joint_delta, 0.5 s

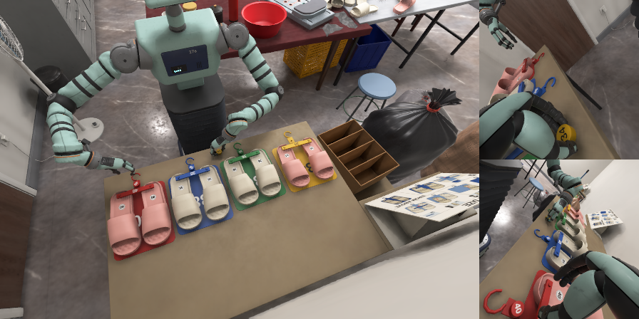R joints 32 73 -14 95 136 -93 -31, 466 -354 926, 1 1 -100, 25 97 2, 40, tips 12 13 104, 17 66 105, 3 66 106. L joints 43 35 -43 109 86 -82 4, 416 34 812, 0 0 -100, -17 99 0, 21, tips 13 -21 105, 18 -54 105, 3 -54 105. Torso joints 222. Base. Camera 988 -51 1715, -48 16 -86, 31 95 0

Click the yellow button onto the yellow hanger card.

R500500500501500501501499t500500500i501500500m500500500 L538564528550584470538483t500490498i499506498m500504499 B500500500
